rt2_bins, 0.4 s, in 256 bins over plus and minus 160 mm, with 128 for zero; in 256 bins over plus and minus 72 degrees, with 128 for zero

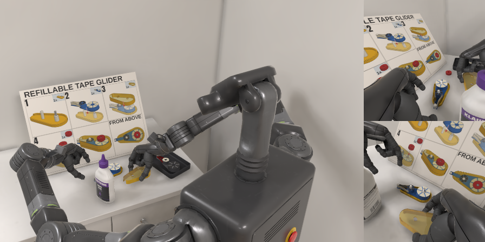R 494 -113 31, 3 44 -90, 100 -6 0, 26, tips 15 17 124, 15 73 125, 6 44 69, -10 41 62, -20 39 56. L 593 25 73, -28 -50 -82, -59 76 -26, 36, tips 15 -12 124, 15 -81 125, 7 -44 74, -10 -40 66, -21 -39 60. Camera -331 612 894, 56 -65 -51, -73 -68 5

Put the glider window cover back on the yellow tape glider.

0 171 147 148 128 128 133 224 128 128 128 128 128 128 128 128 125 128 129 125 127 129 125 128 128 128 128 128 128 160 128 128 128 128 128 128 128 128 128 128 128 128 128 128 128
